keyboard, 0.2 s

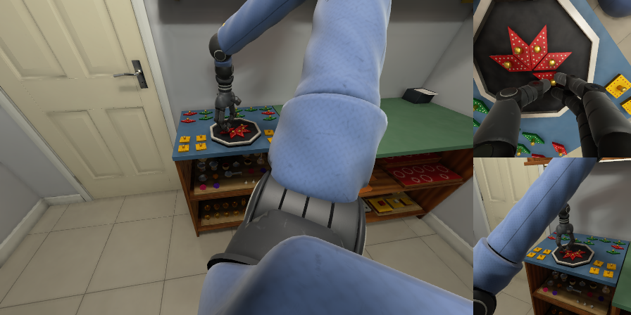R -51 438 788, 0 100 0, -66 0 -75, 3, tips 0 -14 177, 15 13 179, -15 9 177. Base. Head -64 39. Camera 1271, 0 63 77, 100 0 0

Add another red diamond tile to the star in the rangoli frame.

> d1 f4 s1 x3
